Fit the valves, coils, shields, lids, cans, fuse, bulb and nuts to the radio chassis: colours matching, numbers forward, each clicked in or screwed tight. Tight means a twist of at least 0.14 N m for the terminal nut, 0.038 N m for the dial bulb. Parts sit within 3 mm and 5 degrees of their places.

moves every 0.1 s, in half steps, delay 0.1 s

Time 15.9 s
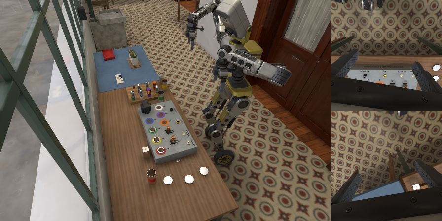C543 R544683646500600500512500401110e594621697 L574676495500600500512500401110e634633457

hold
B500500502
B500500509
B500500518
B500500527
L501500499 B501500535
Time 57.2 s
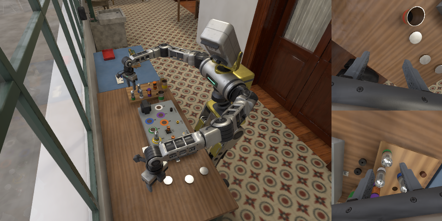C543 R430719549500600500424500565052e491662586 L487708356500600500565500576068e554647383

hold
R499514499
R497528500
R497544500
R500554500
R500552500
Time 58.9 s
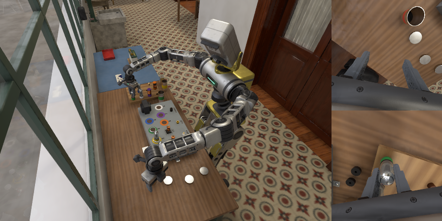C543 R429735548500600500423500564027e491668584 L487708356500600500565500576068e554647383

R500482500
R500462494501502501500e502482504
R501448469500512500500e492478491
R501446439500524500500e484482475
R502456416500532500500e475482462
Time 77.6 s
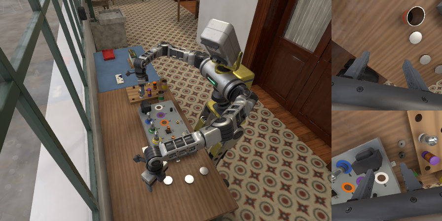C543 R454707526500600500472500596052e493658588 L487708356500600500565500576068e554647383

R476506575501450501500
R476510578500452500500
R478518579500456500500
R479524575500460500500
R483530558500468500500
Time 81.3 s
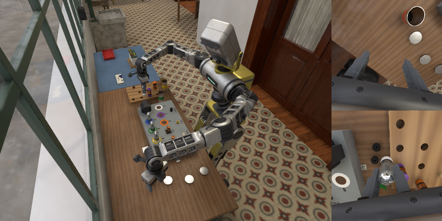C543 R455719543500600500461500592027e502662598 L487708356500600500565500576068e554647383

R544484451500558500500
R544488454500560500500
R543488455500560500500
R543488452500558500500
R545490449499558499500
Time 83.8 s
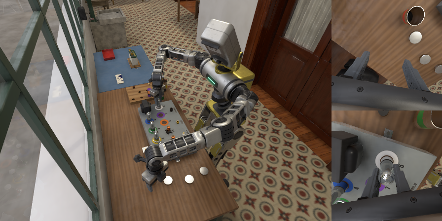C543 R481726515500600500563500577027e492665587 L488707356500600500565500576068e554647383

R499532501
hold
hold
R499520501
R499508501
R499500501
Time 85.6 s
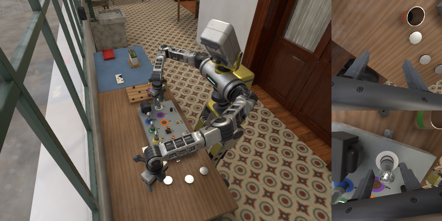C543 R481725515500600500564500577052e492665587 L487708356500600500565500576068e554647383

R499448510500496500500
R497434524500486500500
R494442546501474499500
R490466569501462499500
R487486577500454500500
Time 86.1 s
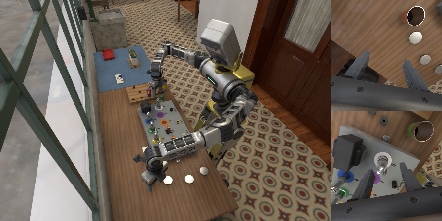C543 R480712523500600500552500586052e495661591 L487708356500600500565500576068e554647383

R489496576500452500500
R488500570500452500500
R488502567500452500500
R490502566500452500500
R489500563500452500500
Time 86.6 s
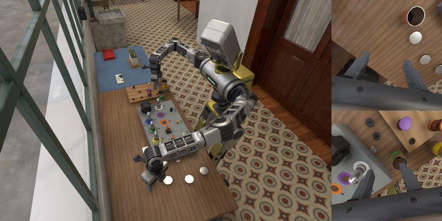C543 R476711545500600500504500600052e513660607 L487708356500600500565500576068e554647383

R491502561501452499500
R489504563503454500500
R489504563501454501500
R490504566500452500500
R490508569500452500500
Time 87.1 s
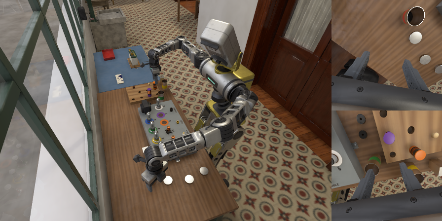C543 R473711561500600500464500593052e522659612 L487708356500600500565500576068e554647383

R488512570500452500500e538504515
R488516570500454500500e533506514
R490524566500458500500e528502511
R490530553500466500500e519498506
R495536533500476500500e509498505
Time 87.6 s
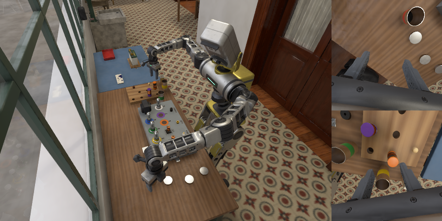C543 R470717581500600500427500569052e533660616 L487707356500600500565500576068e554647383

R498536514501486501500e503500503
R499528504
R500518500500500500500
R501508499
hold
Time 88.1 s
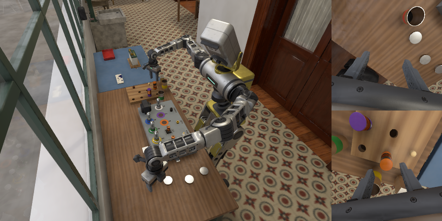C543 R470724583500600500423500564052e533660616 L487708356500600500565500576068e554647383

hold
hold
R500512500
R500528500
R500542500
R501548501
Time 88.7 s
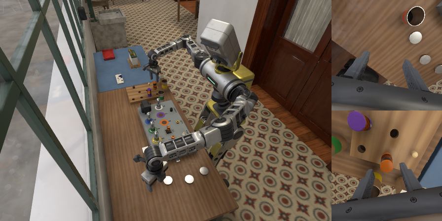C543 R470728582500600500423500564052e532659616 L487708356500600500565500576068e554647383

R501546501
R500538500
R499524499
R500510500
hold
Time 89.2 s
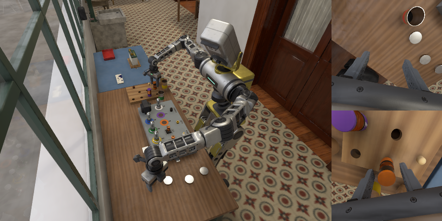C543 R470738582500600500423500564052e530660615 L487708356500600500565500576068e554647383

R500500500
R500500500500500500460
R500500500500500500460
R500500500500500500466
hold
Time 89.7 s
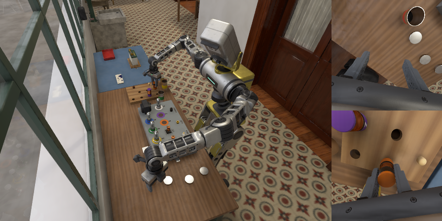C543 R470738582500600500423500564029e530660615 L487708356500600500565500576068e554647383

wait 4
R500484500
R501462499500502500500
R508440491500510500500
R516424479500518500500
R529424459500526500500e516504506
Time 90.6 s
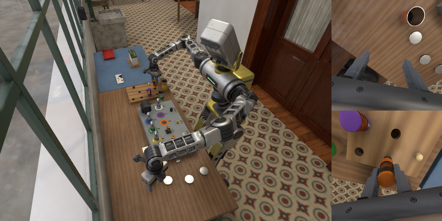C543 R471730582500600500426500567029e532659616 L487708356500600500565500576068e554647383

R542436441500530500500e509508502
R547452429500534500500
R547464424499536499500
R544474421499536499500
R541482421500534497500
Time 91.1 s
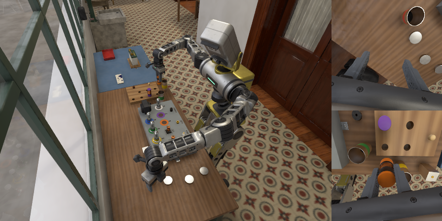C543 R483713563499600500451500587029e532660615 L487708356500600500565500576068e554647383

R537490423501536499500
R532492422500536500500
R527494422499536499500
R524496422499536499500
R520500421500536500500
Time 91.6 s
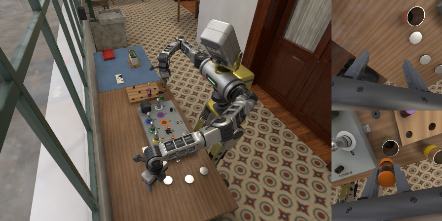C543 R492710542500600500483500598029e515660608 L487708356500600500565500576068e554647383

R518500420499536501500e422494444 Le500500500
R514500418499536501500
R509500417500538500500
R506504415499538499500
R502504413499536499500
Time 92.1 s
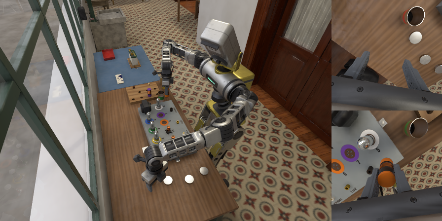C543 R496710521500600501514499599029e497659593 L487708356500600500565500576068e554647383

R499504411500536500500
R496506408499536501500
R490510403499534501500
R486514404500532500500e467502401
R484520413499528499500e480502415
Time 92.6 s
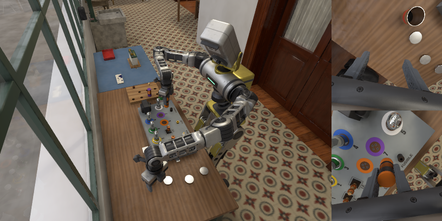C543 R495712496500600501546500589029e482660566 L487708356500600500565500576068e554647383

R485524427497524500500
R487528451499518501500
R490528469499512501500
R495528485
R498524496
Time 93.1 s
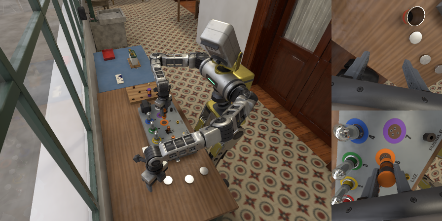C543 R492720478500600500563500577029e479663549 L487708356500600500565500576068e554647383

R500512500
hold
hold
R500512503
R500524503
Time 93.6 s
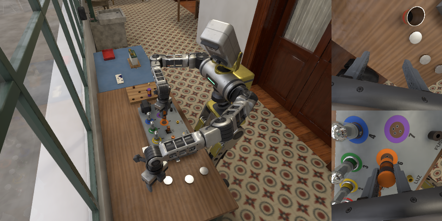C543 R492722478500600500563500577029e479664549 L487708356500600500565500576068e554647383

R499526501
R500520500
R500516500
R500518500
R500518500
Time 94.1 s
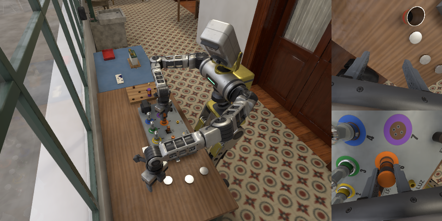C543 R492729478500600500563500577029e479668549 L487708356500600500565500576068e554647383

R500520500
R500528500
R501534501
R500534503
hold
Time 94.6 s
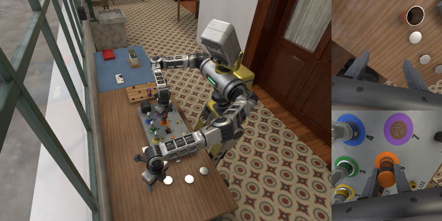C543 R492729478499600500563501577029e479668549 L488707356500600500565500576068e554647383

hold
R500520503
R500508503
R500502503
R500496503
hold
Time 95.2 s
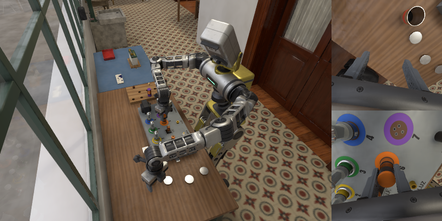C543 R492729478499600499563501577029e479668549 L487708356500600500565500576068e554647383

hold
hold
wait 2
R500498503501500499524
hold
hold
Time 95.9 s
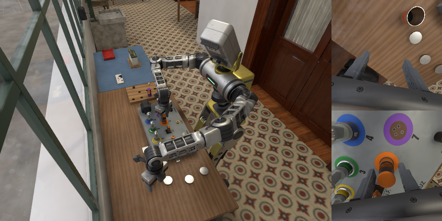C543 R492729478499600500563501577053e479668549 L487707356500600500565500576068e554647383

hold
R500488500
R500466500
R496444510500496500500
R489432528500486500500
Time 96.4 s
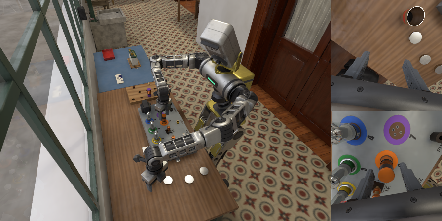C543 R492722479500600500562500578053e479665550 L487708356500600500565500576068e554647383

R479438554500472500500
R470460578501462499500
R465480590501456499500
R464488591500452500500e531492592
R468492587500450500500e536492586
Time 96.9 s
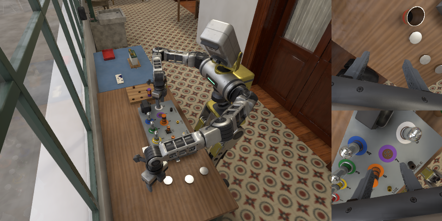C543 R484712497500600500535500594053e482660567 L487708356500600500565500576068e554647383

R469498582500452500500e538496574
R469500580501452501500
R470500578501450501500
R470500578500450500500
R470502578500452500500
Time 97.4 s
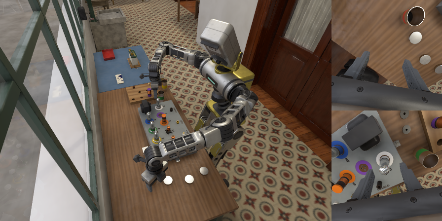C543 R475711522500600500484500599053e496660591 L487708356500600500565500576068e554647383

R469504580500452500500
R468506581500450500500
R468508584501450501500
R465510590501450501500
R465516587501454499500
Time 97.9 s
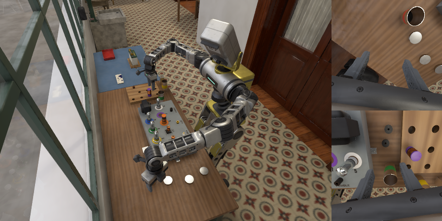C543 R467713543500600500445500584053e506660602 L487708356500600500565500576068e554647383

R470524578500462500500
R479530559500472500500
R486534536501480501500
R492534517501488501500
R497530506
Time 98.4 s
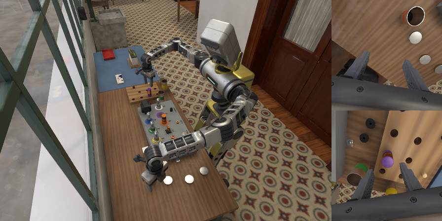C543 R461720559500600500424500565053e514661607 L487708356500600500565500576068e554647383

R500520500
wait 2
R500500500
hold
R500508500
R500520500
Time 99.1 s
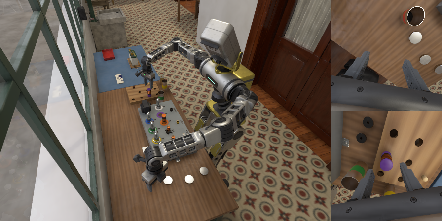C543 R460724559500600500423500564053e514661607 L487708356500600500565500576068e554647383

R501534499
R503546500
R500548500
R499542501
R500530500
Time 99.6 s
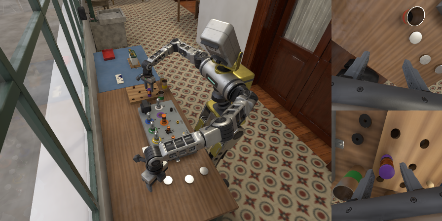C543 R461733559500600500424500564053e513663607 L487708356500600500565500576068e554647383

R500516500
R500506500
R500502500
R500500500500500500460
R500500500500500500460
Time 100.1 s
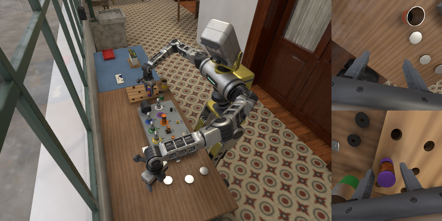C543 R461738559500600500423500564053e512663606 L487708356500600500565500576068e554647383

R500500500500500500460
R500500500500500500490
R500500500500500500490
R500500500500500500490
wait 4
R500482500
R500462497500502500500
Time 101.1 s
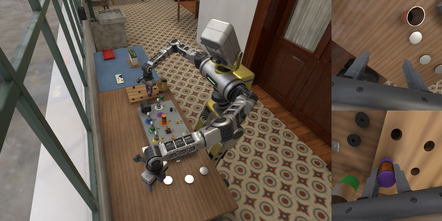C543 R461737559500600500423500564029e512663606 L487708356500600500565500576068e554647383

R504438490500512500500
R510422477500526500500
R516418458500536500500
R524422441499542499500
R526434429500544500500e468488479 Le500502500
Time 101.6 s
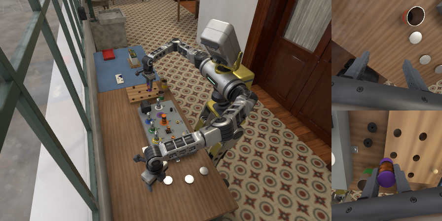C543 R463719552499600500439500579029e513661606 L487708356500600500565500576068e554647383

R528444426501548499500
R528452426501548499500
R530460425499548499500
R528464423499548499500
R528466423500550500500
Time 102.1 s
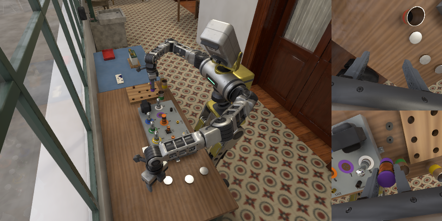C543 R472703530500600500484500599029e500658596 L487707356500600500565500576068e554647383

R530472422500550500500
R531480420500548500500e456482442
R532490419500548500500e457482434
R532504416500550500500e458492430
R531532420499548499500e465500434
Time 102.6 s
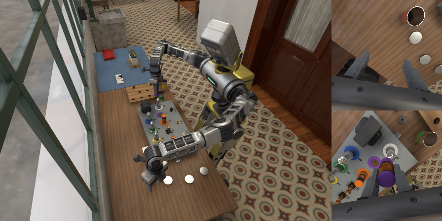C543 R480699510500600501526499597029e489654582 L487707356500600500565500576068e554647383

R524556431497546500500e473514441
R516568452499540501500
R510572474500532500500
R506564490500524500500
R503548497500516500500
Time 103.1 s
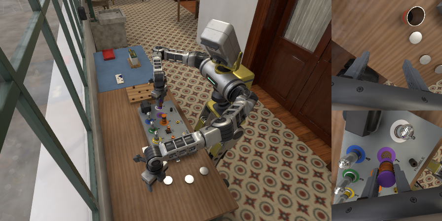C543 R485715496500600501559499581029e482659568 L487708356500600500565500576068e554647383

R500536500
R500526500
R500512500499500501500
R500502500
hold
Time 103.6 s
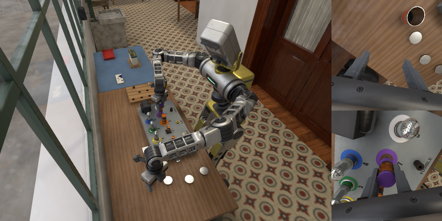C543 R486723496499600500563500577029e482663568 L487708356500600500565500576068e554647383

R500500500
R500502500
R500512500
R500524500
R501524499
R500520500
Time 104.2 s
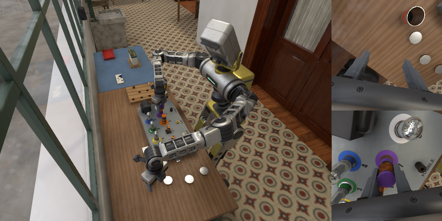C543 R486726496500600500563500577029e482665567 L487708356500600500565500576068e554647383

R500518500
R500518500
R500516500
R500520500
R500528500
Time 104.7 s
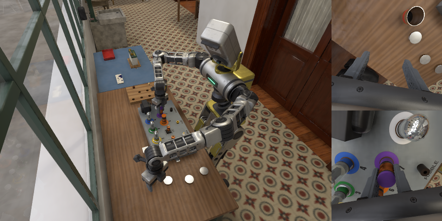C543 R486729495499600500563501577029e482667567 L488707356500600500565500576068e554647383

R500534500500500497500
R500534500
hold
hold
R500520500
R500508500
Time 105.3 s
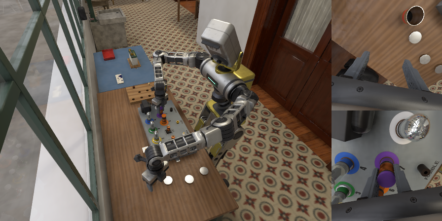C543 R486729495499600500563501577029e483667567 L488708356500600500565500576068e554647383

R500502500
R500498500
R500496500
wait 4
R500498500501500499524
hold
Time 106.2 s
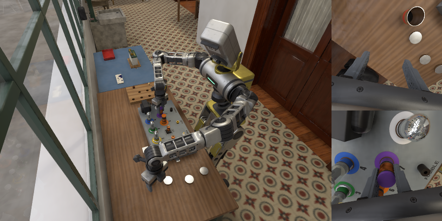C543 R486729495500600500563501577029e483667567 L487707356500600500565500576068e554647383

hold
hold
R500490500e499488501
R500470500
R500448508500498500500
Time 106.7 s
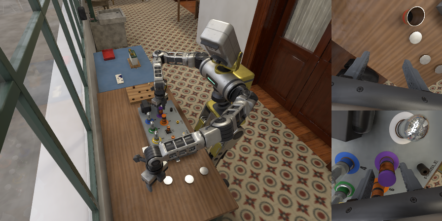C543 R485727495500600500563500577053e482665567 L487708356500600500565500576068e554647383

R501432523500496500500
R503436548500490500500
R504458576500486500500
R505476593500482500500
R504486598500480500500
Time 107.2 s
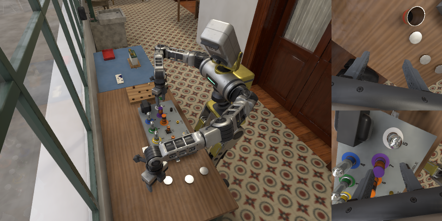C543 R486713509500600500556500583053e490659584 L487708356500600500565500576068e554647383

R506492599501478499516
R506496599501478499500
R506498599500476500500
R506498599500476500500
R506500599501476499500
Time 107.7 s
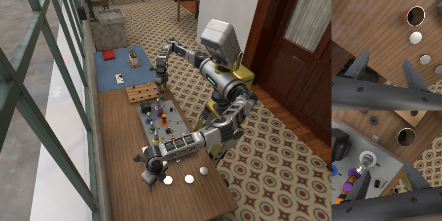C543 R487711533500600499539501592069e507660603 L487708356500600500565500576068e554647383

R504502600503474500500
R504504600501474501500
R506506599500476500500e597506533
R504508598500478500500e590510522 Le500500500
R504512598500480500500e583508512
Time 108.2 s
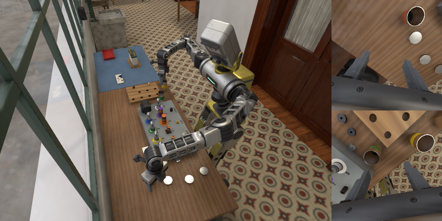C543 R489712561500600500517500599069e535660616 L487708356500600500565500576068e554647383

R504518589501482501500e571502507
R504524576503484500500e551500503
R503530554501488499500
R502534531500494500500
R499532516501496501500
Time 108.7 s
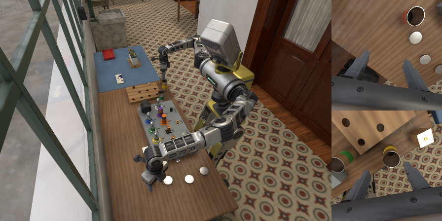C543 R490717583500600500502500600069e552661618 L487708356500600500565500576068e554647383

R500526506
R500516500
hold
R500502500
hold
